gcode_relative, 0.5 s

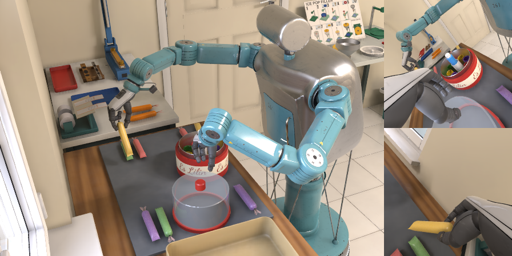R 746 -157 156, 8 7 -99, 98 18 9, 10, tips 15 29 124, 16 64 126, 6 44 68. L 567 204 164, 0 0 -100, -5 100 0, 40, tips 15 -19 124, 21 -74 125, 4 -74 125. Base. Camera 1002 1188 928, -32 -80 -51, -92 40 -4

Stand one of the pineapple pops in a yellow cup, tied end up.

T1 G91 G1 X-49.4 Y49.7 Z37.2 A-10.1 B-6.2 C18.1 S0.0
T2 G91 G1 X0.0 Y0.0 Z0.0 A0.0 B0.0 C0.0 S40.4
